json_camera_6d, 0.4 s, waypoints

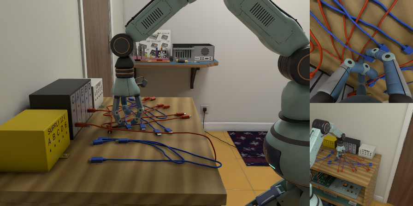R -94 60 1001, 2 97 24, 33 22 -92, 31, tips 0 28 102, 18 11 147, -18 10 147. Base. Camera 1160, -1 -96 -26
{"arm": {"position": [-0.094, 0.060, 1.001], "rotation": [0.944, -0.099, 0.314, 0.329, 0.224, -0.917], "gripper": 0.031, "thumb": [0.000, 0.028, 0.102], "index": [0.018, 0.011, 0.147], "middle": [-0.018, 0.010, 0.147]}, "base": [0.000, 0.000, 0.000]}

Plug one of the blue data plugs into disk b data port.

{"arm": {"position": [-0.088, 0.010, 0.966], "rotation": [0.944, -0.098, 0.314, 0.329, 0.224, -0.917], "gripper": 0.031, "thumb": [0.000, 0.028, 0.102], "index": [0.018, 0.011, 0.147], "middle": [-0.019, 0.010, 0.147]}, "base": [0.000, 0.000, 0.000]}
